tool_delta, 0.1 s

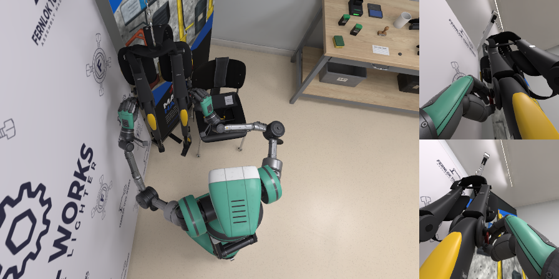R -19 1106 649, -78 4 63, 13 -97 21, 8, tips 15 36 124, 21 63 126, 4 56 124, -13 54 122, -28 56 109. L -269 1103 600, 30 4 95, 20 97 -11, 8, tips 15 -36 124, 21 -62 126, 4 -56 124, -12 -54 122, -28 -56 110. Base. Camera 2409, 7 93 35, 100 -7 0

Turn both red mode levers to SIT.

R500501503489503491492t502508498i500491498m500501500r500500500l500501500 L502497503512504508492t503488496i500510497m500503499r500500500l500499500 B500500500
